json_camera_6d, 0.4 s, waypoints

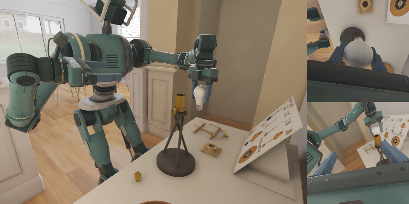R -139 -99 496, 80 -11 59, 57 45 -68, 110. L 191 -18 646, -1 95 32, 53 28 -80, 56. Base. Camera 473, 2 -95 -31
{"right": {"position": [-0.139, -0.099, 0.496], "rotation": [0.194, -0.885, -0.424, 0.572, 0.453, -0.684], "gripper": 0.110}, "left": {"position": [0.191, -0.018, 0.646], "rotation": [0.847, -0.158, 0.507, 0.531, 0.276, -0.801], "gripper": 0.056}, "base": [0.000, 0.000, 0.000]}

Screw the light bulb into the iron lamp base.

{"right": {"position": [-0.139, -0.099, 0.496], "rotation": [0.194, -0.885, -0.423, 0.572, 0.452, -0.684], "gripper": 0.110}, "left": {"position": [0.149, -0.088, 0.600], "rotation": [0.723, -0.212, 0.657, 0.690, 0.237, -0.683], "gripper": 0.053}, "base": [0.000, 0.000, 0.000]}
